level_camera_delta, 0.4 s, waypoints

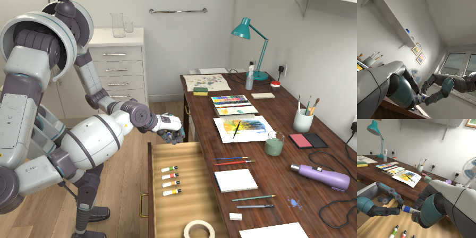R -31 632 894, 6 95 32, 97 -13 21, 2, tips 22 46 153, 30 69 155, 5 67 154. L -44 641 963, 20 -1 -98, -83 53 -18, 1, tips 23 -42 153, 25 -69 155, 9 -56 79. Camera 863, 0 51 86, 100 0 0

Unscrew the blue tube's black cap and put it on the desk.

R499500501500500500498t502521492i499481492m501495498 L499501498479499599499t501489497i502511497m500500500
